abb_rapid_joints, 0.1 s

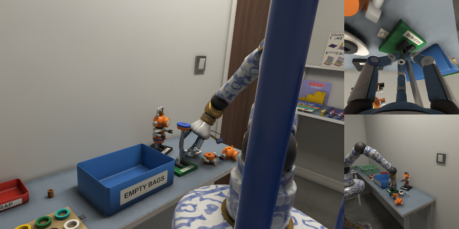R joints 49 49 32 97 8 47 -148, 526 -88 866, 9 50 -86, -48 78 40, 12, tips 0 -14 146, 13 7 146, -13 6 146. Torso joints 538. Base. Camera -282 422 1305, 85 -45 -28, -46 -89 6
MoveAbsJ [48.8,49.4,32.1,96.8,7.7,47.2,-148.1], vmax, fine, tool0;
g_MoveTo 12.5;
Set_thumb [0.0,-14.2,146.0];
Set_index [12.6,6.6,146.3];
Set_middle [-12.7,6.4,146.0];
Set_torso [537.6];
Set_base [0.0,0.0,0.0];

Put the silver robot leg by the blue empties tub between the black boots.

MoveAbsJ [48.6,49.3,32.2,97.3,7.8,46.7,-147.8], vmax, fine, tool0;
g_MoveTo 0.0;
Set_thumb [0.0,-8.3,143.2];
Set_index [7.4,1.9,143.2];
Set_middle [-8.6,2.8,143.2];
Set_base [-0.1,0.0,0.0];
